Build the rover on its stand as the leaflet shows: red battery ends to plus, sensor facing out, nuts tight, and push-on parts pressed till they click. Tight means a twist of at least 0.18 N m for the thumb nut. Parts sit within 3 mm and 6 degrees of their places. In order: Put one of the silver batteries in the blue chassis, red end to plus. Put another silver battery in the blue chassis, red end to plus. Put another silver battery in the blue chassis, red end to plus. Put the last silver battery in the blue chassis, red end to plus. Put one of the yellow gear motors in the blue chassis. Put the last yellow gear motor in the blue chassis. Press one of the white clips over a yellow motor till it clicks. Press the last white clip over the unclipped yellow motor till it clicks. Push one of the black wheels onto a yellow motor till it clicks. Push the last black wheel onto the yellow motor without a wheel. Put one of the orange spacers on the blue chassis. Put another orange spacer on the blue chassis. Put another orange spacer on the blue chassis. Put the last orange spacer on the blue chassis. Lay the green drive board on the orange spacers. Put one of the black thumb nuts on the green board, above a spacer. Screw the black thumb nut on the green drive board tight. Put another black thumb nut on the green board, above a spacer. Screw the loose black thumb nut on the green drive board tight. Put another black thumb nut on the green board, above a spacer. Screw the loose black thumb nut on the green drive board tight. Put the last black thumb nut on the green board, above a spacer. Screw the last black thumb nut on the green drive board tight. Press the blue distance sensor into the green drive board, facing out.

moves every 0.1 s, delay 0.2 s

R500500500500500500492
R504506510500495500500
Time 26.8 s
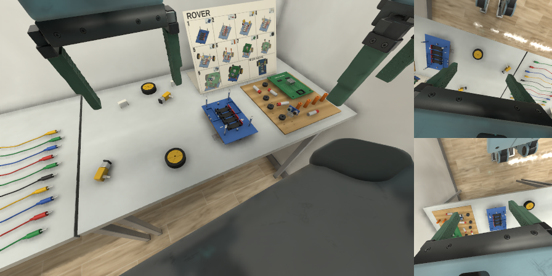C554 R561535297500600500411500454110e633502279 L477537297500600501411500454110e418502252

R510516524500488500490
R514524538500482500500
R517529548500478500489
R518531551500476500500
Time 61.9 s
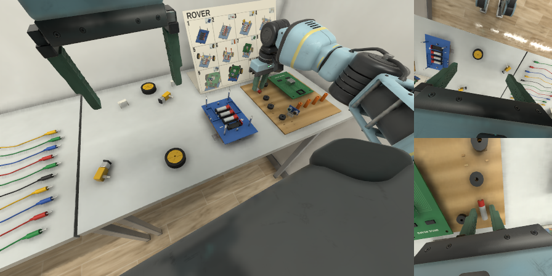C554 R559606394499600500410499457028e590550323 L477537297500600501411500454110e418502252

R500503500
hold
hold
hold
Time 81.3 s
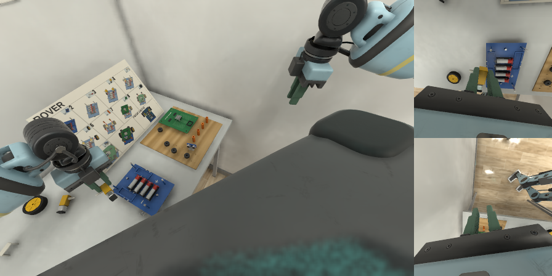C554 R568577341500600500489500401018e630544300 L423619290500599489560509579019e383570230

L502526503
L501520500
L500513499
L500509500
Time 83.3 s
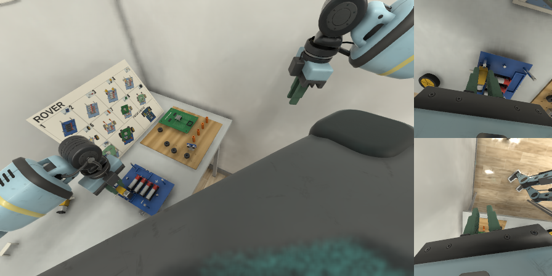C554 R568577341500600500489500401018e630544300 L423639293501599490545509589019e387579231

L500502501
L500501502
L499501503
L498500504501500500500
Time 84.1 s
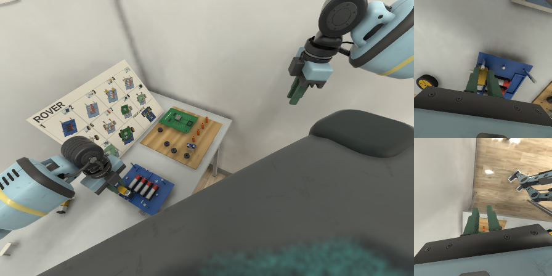C554 R568577342500600500489500401018e630544300 L423641294501600490546508589019e388580231

L499502499506499502500
L499502499504500501500
L499502499
hold
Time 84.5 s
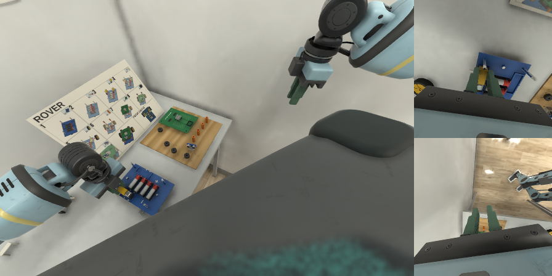C554 R568577342500600500489500401018e630544300 L423641294499600499546501589019e386580227

L499501500
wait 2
L499500500500499500510
L499500500500499500506
hold
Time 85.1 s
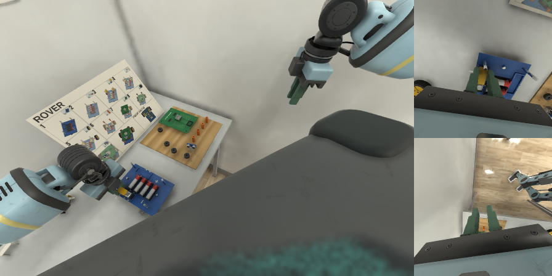C554 R568577342500600500489500401018e630544300 L423642293499600501546500589019e385581226

hold
L501498500
L500488500
L496477500500502500500
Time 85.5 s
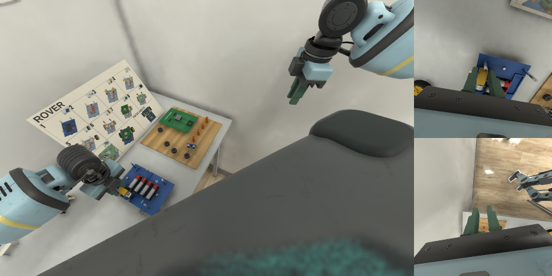C554 R568577341500600500489500401018e630544300 L423642293499600501545500589025e385581226

L482472499500509501500
L467474497500517501504
L452485496500525500500
L442498496499530500503
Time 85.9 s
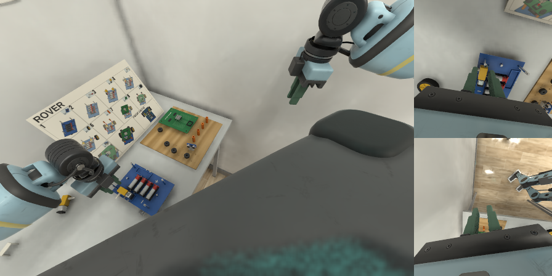C554 R568577341500600500489500401018e630544300 L420634293499600501551500586025e383577225

L438503495499531500500
L438504495500532500503
L439504496500533500500
L443506496500532500500e494489493
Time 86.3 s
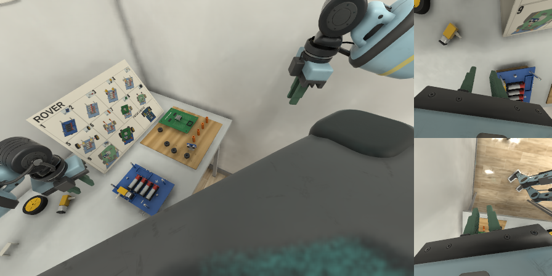C554 R568577341500600500489500401018e630544300 L396630291499600500581501559032e376569217

L457510497500523500500
L471513498500514501500
L486514499
L496513499
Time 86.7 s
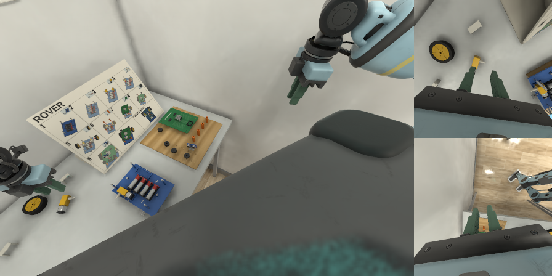C554 R569577341500600500489500401018e630544300 L372633289500600500598500519035e374565213

L500511500
L501508500
L501504500
L500502500
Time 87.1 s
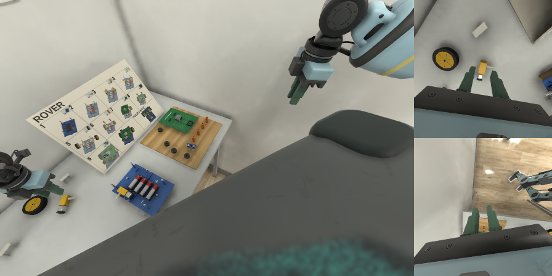C554 R569577341500600500489500401018e630544300 L368639289499600500599501514035e375567214

L500501501
hold
hold
hold
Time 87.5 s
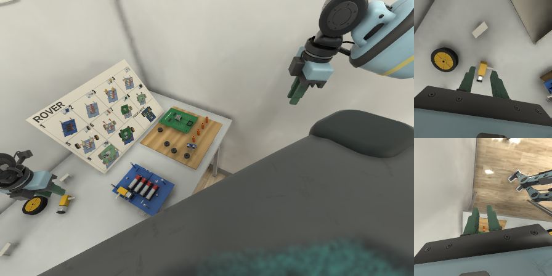C554 R569577341500600500489500401018e630544300 L368640289499600500599501514035e375568214

L500509500501500499500
L500518500
L501520499
L500514500
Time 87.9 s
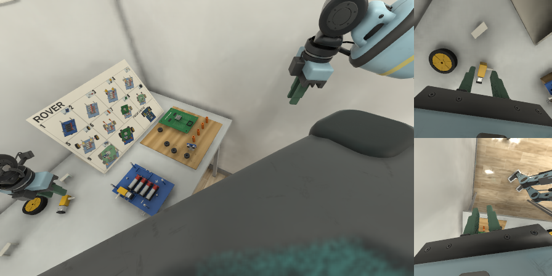C554 R568577341500600500489500401018e630544300 L368643289500600501599500514035e375568214

L500510500
L500508500
L500505500
L500502500
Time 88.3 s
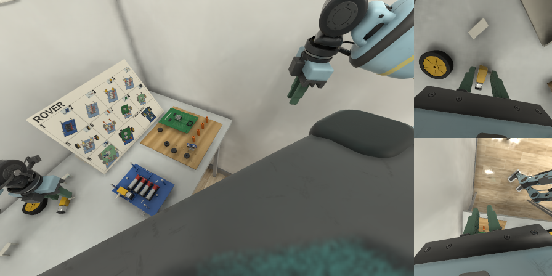C554 R568577341500600500489500401018e630544300 L369648289500600501599500514035e377571215

L500501500
hold
hold
hold
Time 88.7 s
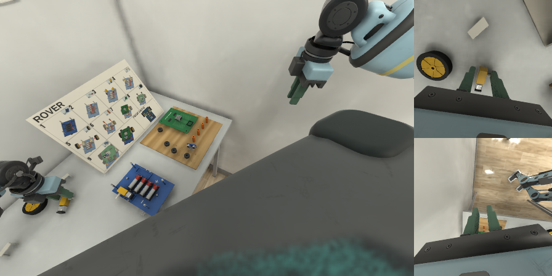C554 R569577341500600500489500401018e630544300 L369650289500600501599500514035e377572215

hold
L500501500
L499502499500500500465
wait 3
L500497500
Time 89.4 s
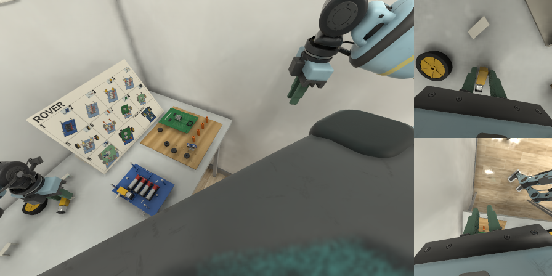C554 R569577341500600500489500401018e630544300 L368650289500600501599500514021e377572215

L500486500
L500472501
L501460501
L505454500499499500500
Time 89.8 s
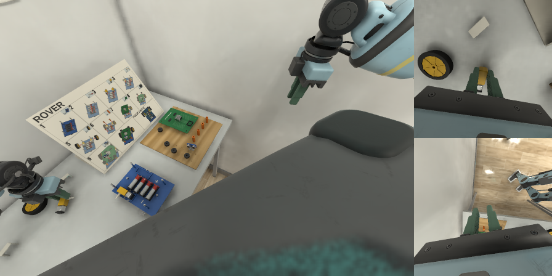C554 R569577341500600500489500401018e630544300 L369648289500600501599500514019e376571215

L521459502499492499500
R500500500 L539470504499485498500
L553484505499480498500
L561493507499476497500
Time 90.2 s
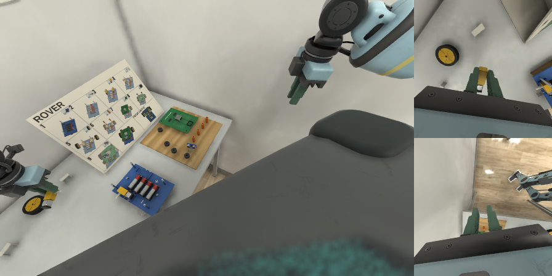C554 R569577341500600500489500401018e630544300 L372630289500600501598500519019e374565213

L564499511499474497500
L563499517500474497500e513509527
L560499524500475496500
L556498531500475496500
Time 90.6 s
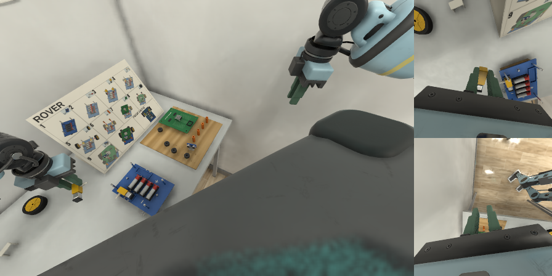C554 R568577341500600500489500401018e630544300 L398625293503600501586497551019e376567218

L552501536500473497500
L548505537501474497500
L536514527501482498500
L522521514501491499500
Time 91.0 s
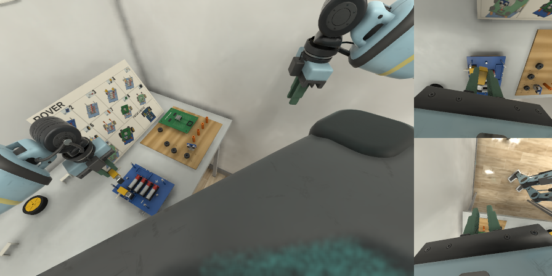C554 R568577341500600500489500401018e630544300 L423625306507600503560493580019e386572235

L510520505
L503515501
L500510500
L499507500
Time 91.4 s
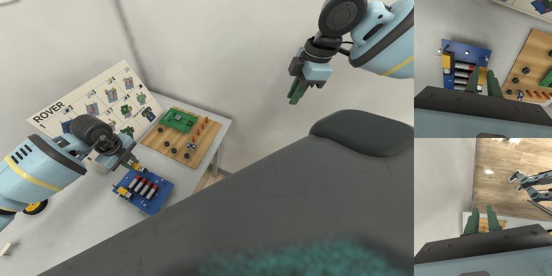C554 R568577341500600500489500401018e630544300 L434633314508600505545492589019e394577242

L499504500
L500503500
hold
hold
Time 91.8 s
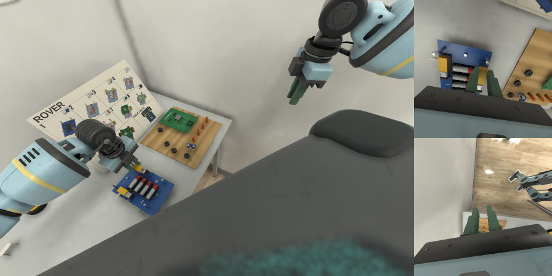C554 R568577341500600500489500401018e630544300 L434636314508599505545491589019e395578242

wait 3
L499503500500501500500
L499506501
L500508501500501500500
L500507501
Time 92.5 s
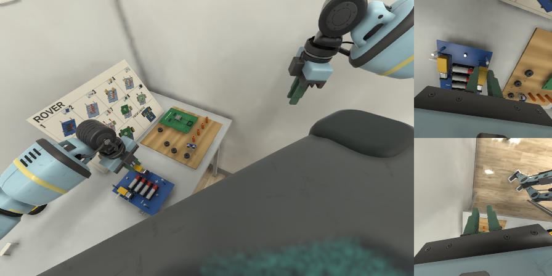C554 R568577342500600500489500401018e630544300 L433637314508599505546491588019e395579242

L500505500
L501503500
L500503500
L499502500
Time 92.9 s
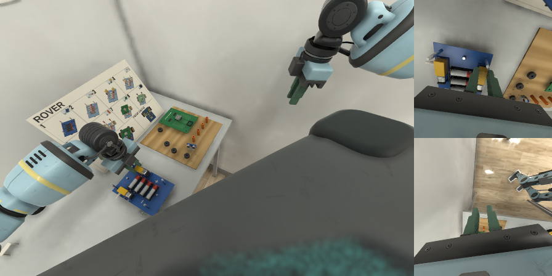C554 R568577341500600500489500401018e630544300 L433640314508600505547491588019e396580242

L498501499
L497500499
L497500499
L497501499499500501500
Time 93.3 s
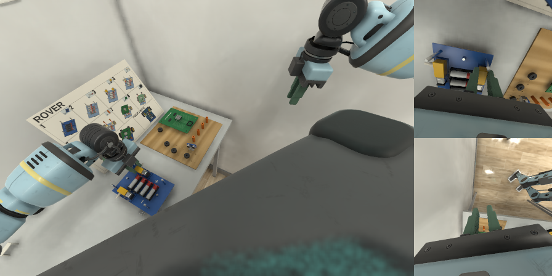C554 R568577341500600500489500401018e630544300 L433641314508599505547491588019e396580241

L498501500498500504500
L498502500497500507500
L499503500497500507500
L500503500497500506500
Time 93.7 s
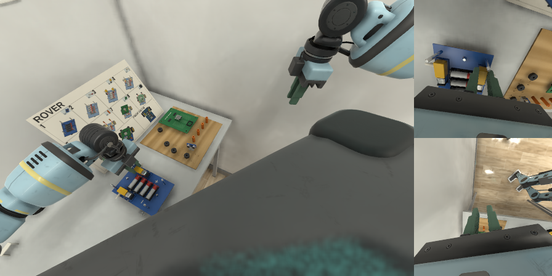C554 R568577342500600500489500401018e630544300 L433641314507600504547493588019e396580242

L501503501
hold
hold
L500500500
